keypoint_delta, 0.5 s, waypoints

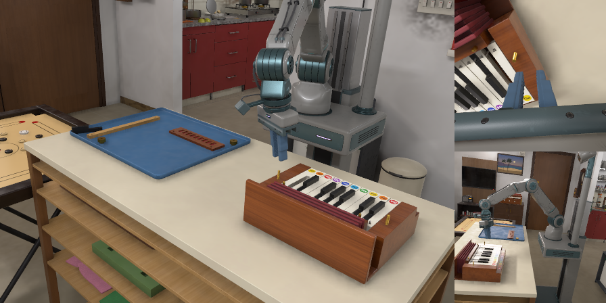R 147 409 955, 16 99 7, -45 1 89, 17. Base. Camera 551, 2 39 92, 100 -4 0

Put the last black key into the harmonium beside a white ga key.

R380501596489498467533498483 B500500500
